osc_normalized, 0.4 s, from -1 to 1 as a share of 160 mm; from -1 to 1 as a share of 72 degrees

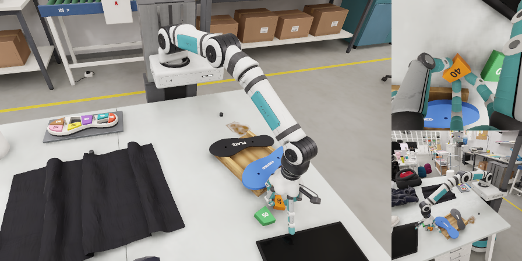R 756 211 27, 0 0 -100, -51 -86 0, 32, tips 0 -25 147, 112 -37 130, 14 19 147, -14 18 147, -113 -36 129. Base. Camera 1130 -211 765, -72 22 -66, 28 96 2

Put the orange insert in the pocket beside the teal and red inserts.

[-0.003, -0.010, -0.003, 0.000, 0.000, 0.000, 0.79, 0.000, 0.000, 0.000, -0.024, 0.004, 0.018, 0.000, 0.000, 0.000, -0.006, 0.004, 0.005, 0.029, 0.010, 0.023, 0.000, 0.000, 0.000]
